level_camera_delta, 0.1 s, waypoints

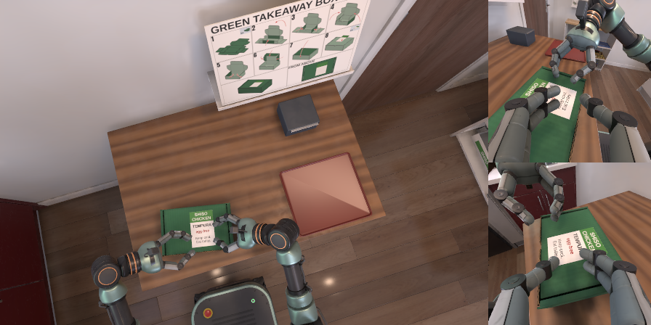R -83 1043 -3, -81 58 2, 7 5 100, 33, tips 0 -24 145, 12 23 146, -12 29 149. L -173 1012 -43, 85 45 27, 35 -11 -93, 29, tips 0 24 146, 12 -22 147, -12 -22 147. Base. Camera 1147, 0 98 21, 100 0 0

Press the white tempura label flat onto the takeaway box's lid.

R540460500500500500536t500480500i500521500m500515498 L410480490498498500541t500521500i500479500m500479499 B500500500
